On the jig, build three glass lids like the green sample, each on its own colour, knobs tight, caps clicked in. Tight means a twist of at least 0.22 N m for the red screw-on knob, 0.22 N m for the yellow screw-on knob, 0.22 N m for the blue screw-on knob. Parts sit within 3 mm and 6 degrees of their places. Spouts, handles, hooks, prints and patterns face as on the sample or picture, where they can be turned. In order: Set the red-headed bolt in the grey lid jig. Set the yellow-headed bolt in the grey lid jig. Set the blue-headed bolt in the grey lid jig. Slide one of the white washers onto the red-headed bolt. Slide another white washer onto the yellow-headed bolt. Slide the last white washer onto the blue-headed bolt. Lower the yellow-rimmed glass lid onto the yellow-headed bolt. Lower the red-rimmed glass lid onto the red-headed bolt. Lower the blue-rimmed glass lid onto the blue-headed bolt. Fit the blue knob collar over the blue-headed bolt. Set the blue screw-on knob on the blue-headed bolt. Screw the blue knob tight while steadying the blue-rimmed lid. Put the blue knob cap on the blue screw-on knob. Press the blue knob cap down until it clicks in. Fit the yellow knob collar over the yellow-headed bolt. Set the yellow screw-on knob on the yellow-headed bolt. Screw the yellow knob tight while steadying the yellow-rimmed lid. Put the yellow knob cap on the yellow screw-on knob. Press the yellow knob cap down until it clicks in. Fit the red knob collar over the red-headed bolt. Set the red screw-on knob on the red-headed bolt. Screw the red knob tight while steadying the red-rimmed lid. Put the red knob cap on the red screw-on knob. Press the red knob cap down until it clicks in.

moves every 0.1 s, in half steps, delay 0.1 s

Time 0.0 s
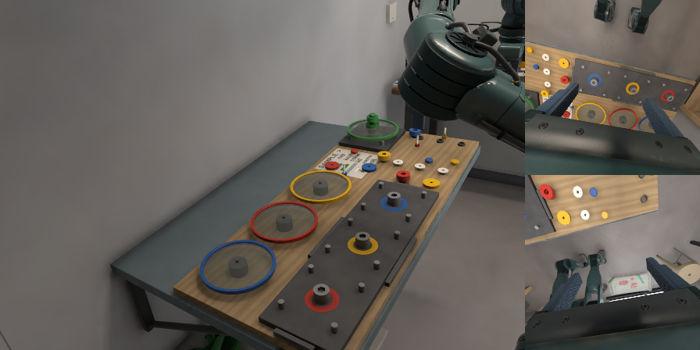C529 R641602502500600500558500581110e716547500 L575585445500600501441500419110e554542374

hold
B503502500
B511508500
B522515500
B533522501
B541528501
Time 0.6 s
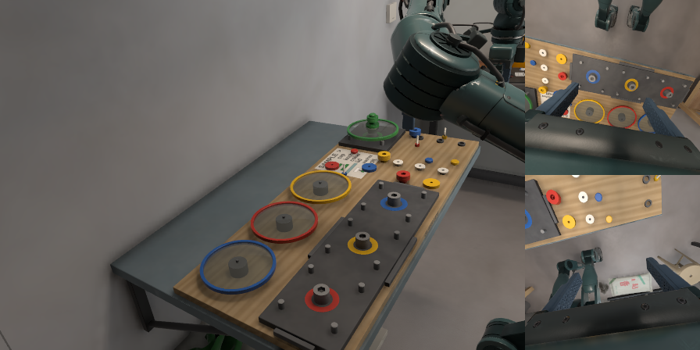C529 R634602502500600500558501581110e711547500 L569585445500600501441500419110e549542374

B547533501
B550534501
B550534501
B546532501
B540528501
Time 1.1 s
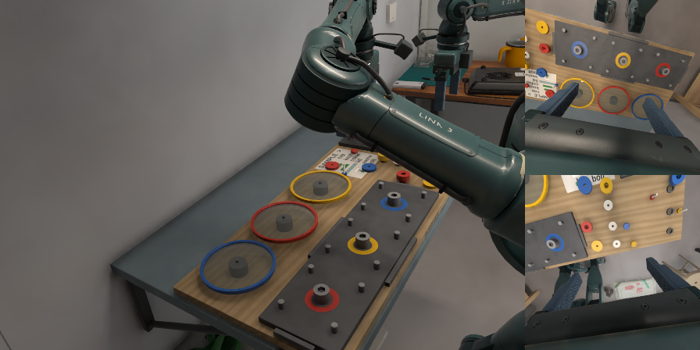C529 R603602503500600500558500582110e682547501 L537585446500600501442501419110e519542374

B533522501
B523516500
B512508500
hold
hold
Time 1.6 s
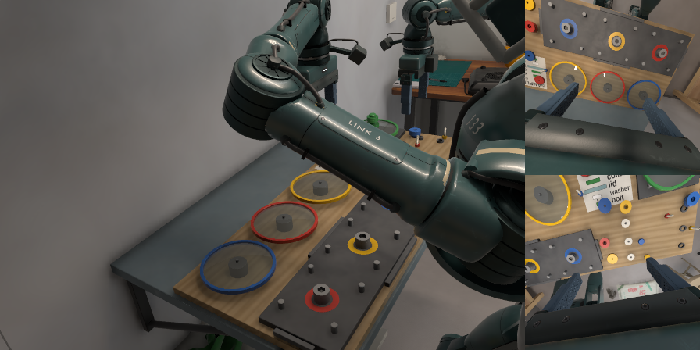C529 R587602503500600500558500582110e663547502 L521585446500600501442501419110e501542374

hold
hold
hold
hold
hold
hold
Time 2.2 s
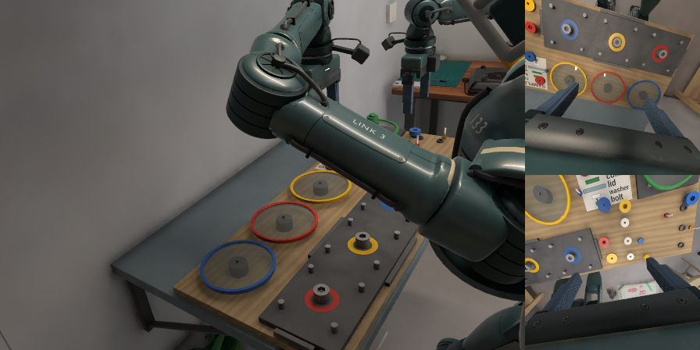C529 R588602503500600500558500582110e663547502 L522585446500600501442500419110e501542374

L499502504503500500500
L496504512507502498500
L493506520511504498500
L488508526516506499500
L488510533520508497500
L485510541525510496500
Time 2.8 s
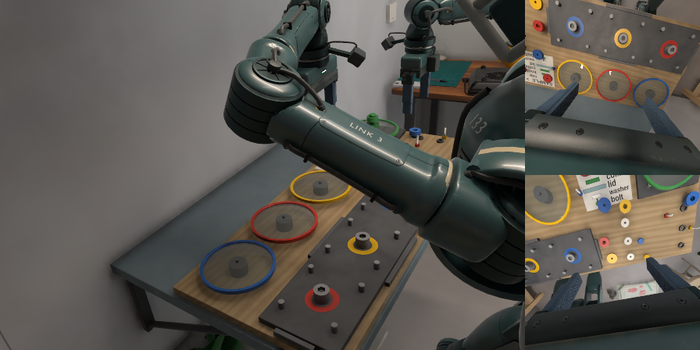C529 R588602503500600500558500582110e663547502 L521586450501600508440507420110e500544374

L481510546530510497500
L477508552536512499500
L473506557540512499500
L468502561543512502500
L462498562546514504500
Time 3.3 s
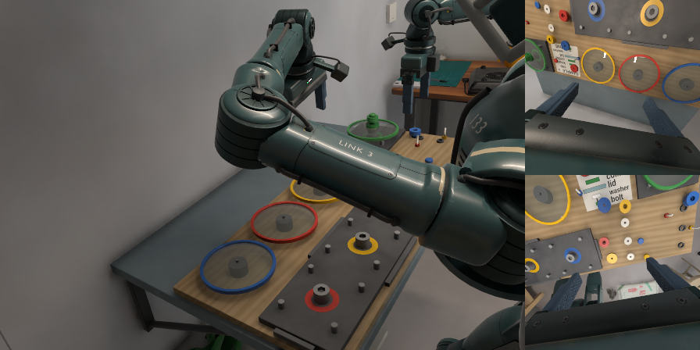C529 R588602503500600500558500582110e663547502 L515588462505593535433530432110e495551371

L456492564549514508500e477558481
L449486559553512512500
L444480556555512516500
L437472548559512521500
L433468538560510526500e484562464
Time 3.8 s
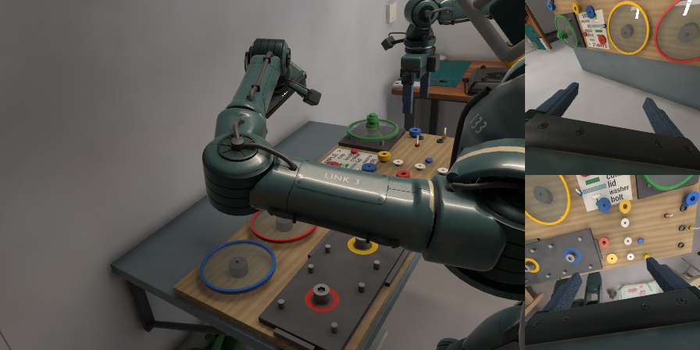C529 R588602503500600500558500582110e663547502 L503586478505569572423548459110e490565366

L431464524561508532500e486568465
Re500494500 L430460511561504539500e491568461
L431456497560502544500e494564461
L433456481559500551500e497566456
L437452464558498560500
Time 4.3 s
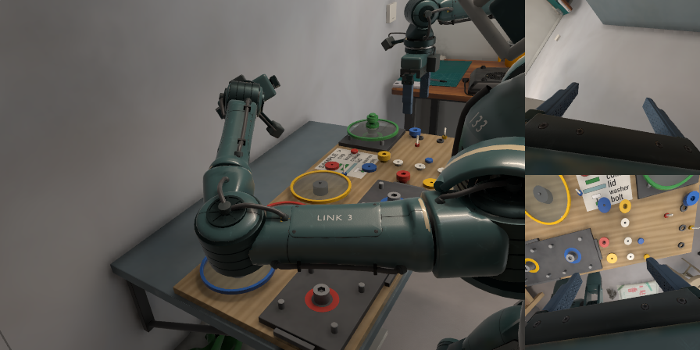C529 R588603503500600500558500582110e663547502 L485576483496523597407535488110e487582356

L451444449556496573500
L468436439553494590500
L493432438545492605500
L518438441537492616500
L540450448528494617500e500490470
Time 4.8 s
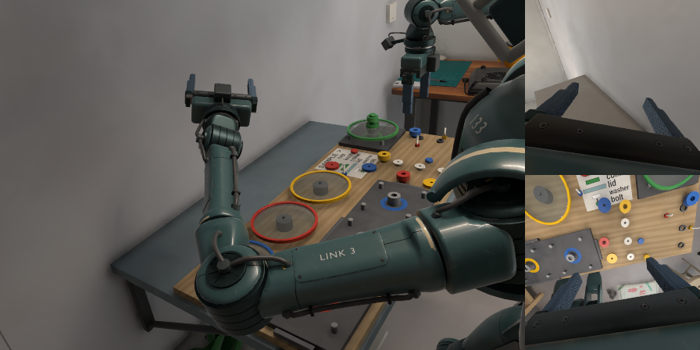C529 R588602503500600500558500582110e663547502 L475562470497472596406467487110e487592344

L553470452524498616500e499484474
L560492452521502617500e499480474
L560516455517504616500e500480473
L557538455512508613500e502486474
L550558455507512609500
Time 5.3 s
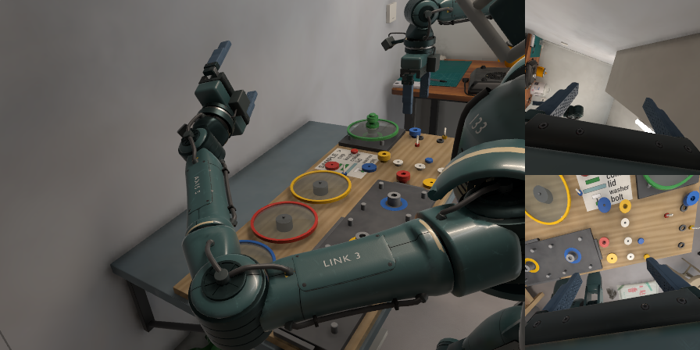C529 R588602503500600500558500582110e663547502 L488556457533467588482406472110e487588336

L537576453503516604500
L523588448497520599500
L508596444493520594500e504488474
L494600441490522589500
L479602437486524584500
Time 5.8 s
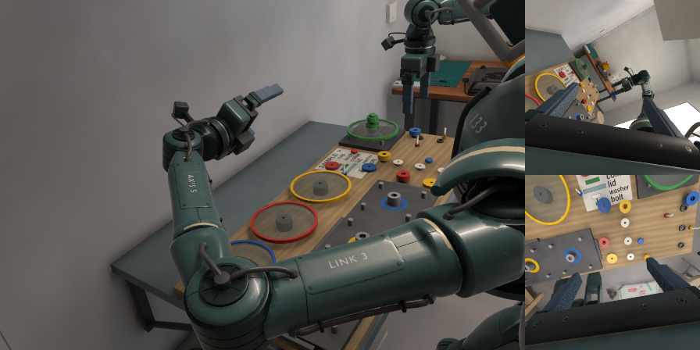C529 R588602503500600500558500582110e663547502 L496576444558511581561428466110e488583329

L467594434482524576500
L459590428479524569500e505490479
L451580425476522564500e506496482
L447570427474520556500
L447560427472520549500
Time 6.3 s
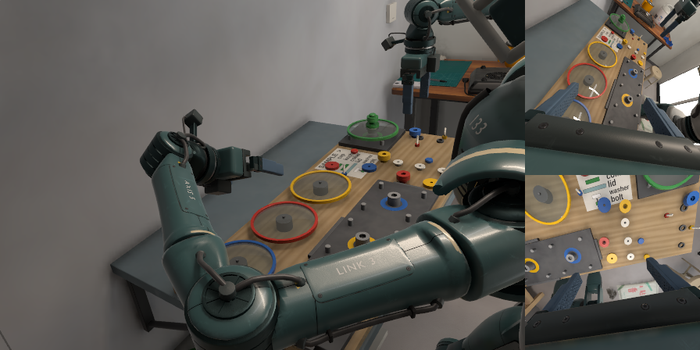C529 R588602503500600500558500582110e663547502 L487600425549561562587474457110e489581323

L447552427473518544500
L447540430475514538500
L452532433475512531500
L458524439477512525500
L463518448479510522500e501502491
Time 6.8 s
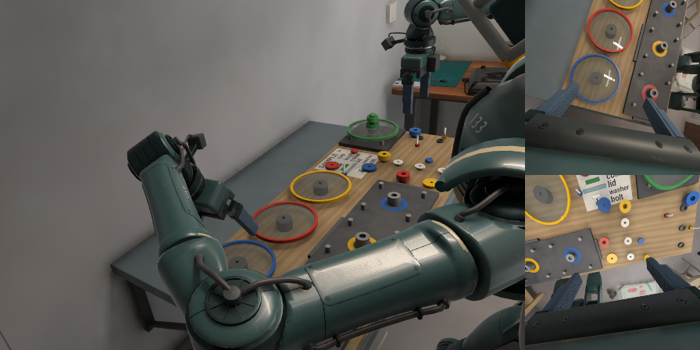C529 R588602503500600500558500582110e663547502 L474613407529588539585495448110e490578319

L470512456483508517500
L476508465486506512500
L482506474490504510500
L490504483492502507500
L496502492
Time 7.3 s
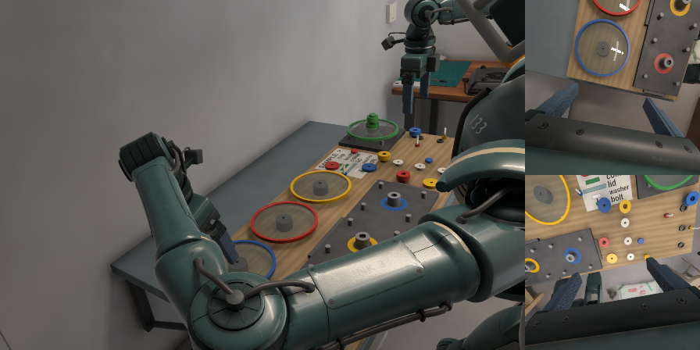C529 R588602503500600500558500582110e663547502 L466616396517596524582500442110e491578317

hold
hold
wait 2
R502500504500502500500
R505500511502504501500
R509498519500506503500e512506497
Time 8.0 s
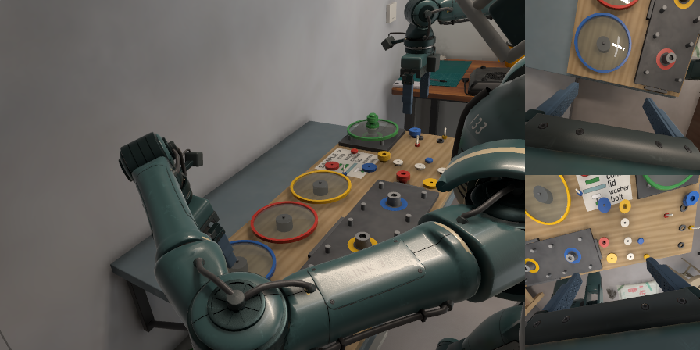C529 R588602504500600500558500581110e663547502 L466616395516596522581500442110e491577317

R511498525500508503500e516506495
R515498531500510503500e516508495
R518500536502512504500e522514494
R522500541502514504500e525516493
R527502544502514504500e525520493
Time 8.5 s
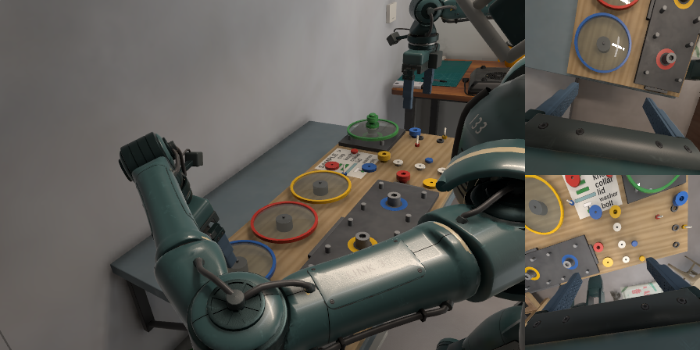C529 R591602510497600501564502577110e667550500 L466616395516596522581500442110e491577317

R529506546501516506500e525524493
R529510548499516504500e524528495
R531514550498516506500e524532495
R532518548499514504500e521532495
R531522545498514503500e520534497
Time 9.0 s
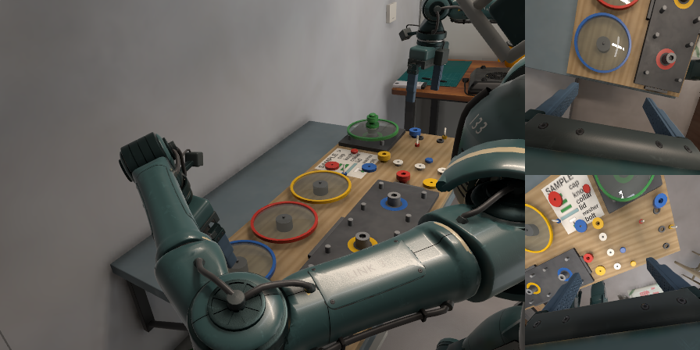C529 R598604523492600501574505567110e674557499 L466616395516596522581500442110e491577317

R528526543498514503500e512536501
R522530541498512503500e506540505
R519532539496510502500e502540507
R516534536496508499500e499538509
R512534534496506499500e496534509
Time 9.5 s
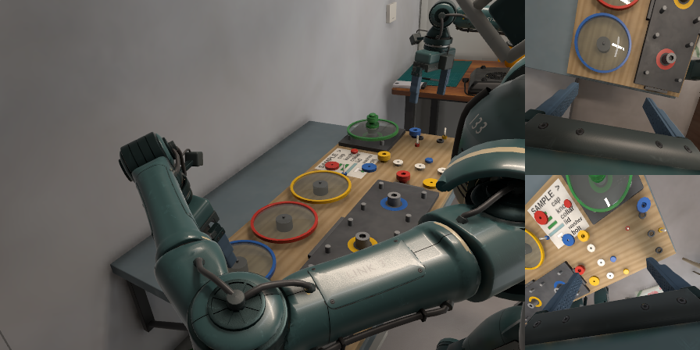C529 R605611534489599499581509558110e677567499 L466616395516596522581500442110e491577317

R508534530498504499500e496532509
R504532528500502497500e491530513
R501530526498502496500e485526514
R500528524499502494500e484518515
R498524523501500496500e482514511
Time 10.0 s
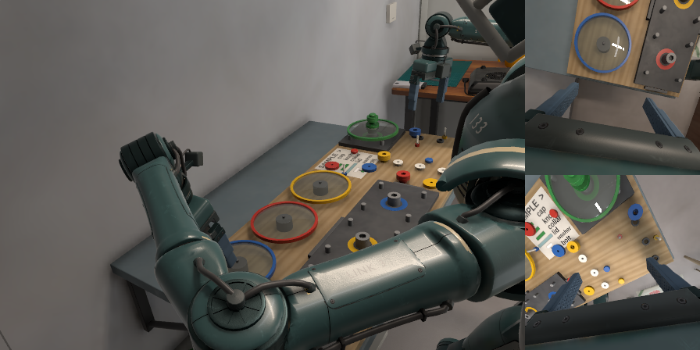C529 R607620542491600497583509555110e674575502 L466616395516596522581500442110e491577317

R496518522501498496500
R496516519502498494500
R496512519502498494500
R497508515502498494500e486504509
R499506514504500495500e487502508
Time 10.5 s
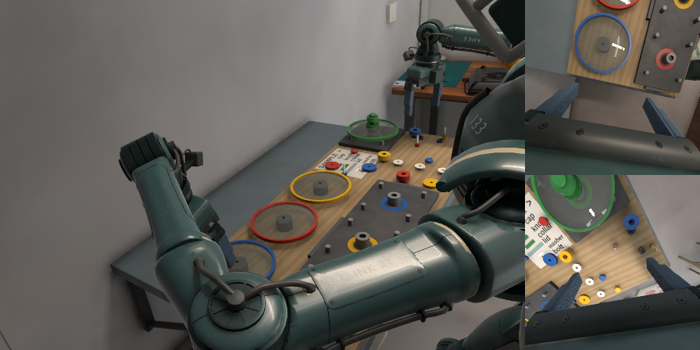C529 R606625547496600498583505556110e669578505 L466616395516596522581500442110e491578317

R499506512504500495500e490502507
R499504509e491504506
R498500506501500498500e494502505
R499500504
Re498500503
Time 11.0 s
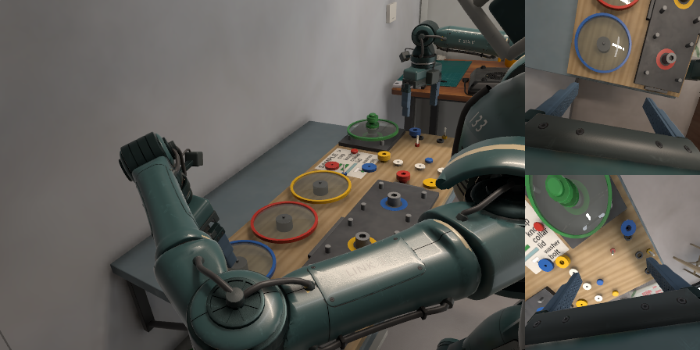C529 R605626550499600500583501556110e667579507 L466616395516596522581500442110e491577317

hold
Re497496500
Re500498503
hold
hold
